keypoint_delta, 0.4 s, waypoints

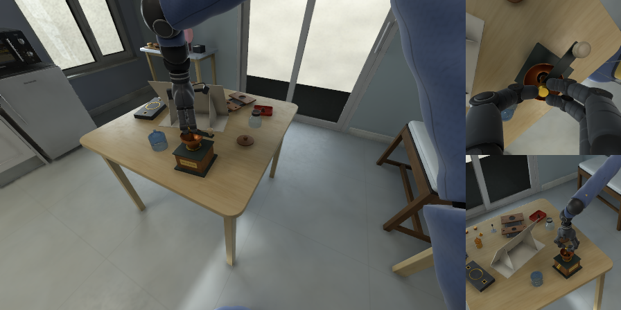R -161 372 556, 0 100 0, 20 0 -98, 12, tips 0 -19 158, 15 14 161, -15 15 161. Base. Camera 554, 0 68 74, 100 0 0

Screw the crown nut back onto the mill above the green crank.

R501501500511500505485500496t500497500i500503500m500502500 B500500500
